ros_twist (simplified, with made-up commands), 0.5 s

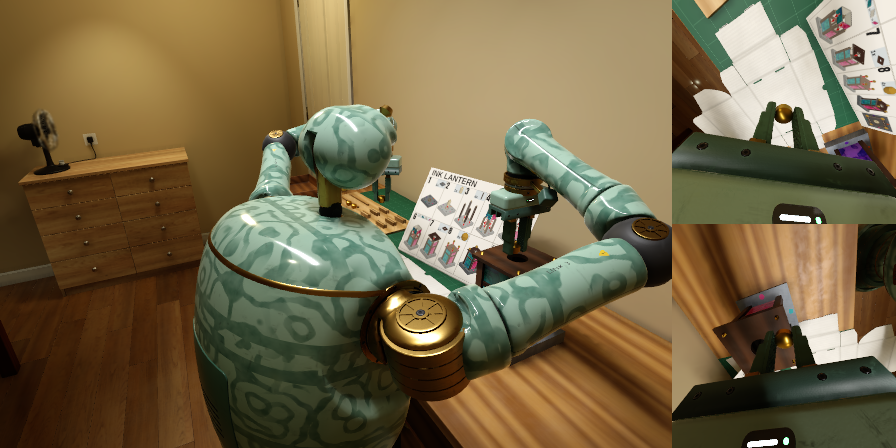R 482 -70 268, -1 0 -100, -98 19 1, 23. L 501 406 244, -1 -1 -100, 66 -75 0, 24. Base. Camera -205 -557 660, 45 80 -39, 86 -51 -6

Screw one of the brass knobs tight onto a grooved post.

right_twist: {linear: {x: 0.000, y: 0.000, z: 0.000}, angular: {x: 0.00, y: 0.00, z: 0.00}}
right_gripper: {position: 0.000}
left_twist: {linear: {x: 0.000, y: 0.000, z: 0.000}, angular: {x: 0.00, y: 0.00, z: 0.00}}
left_gripper: {position: 0.000}
cmd_vel: {linear: {x: 0.030, y: -0.030}, angular: {z: -0.001}}
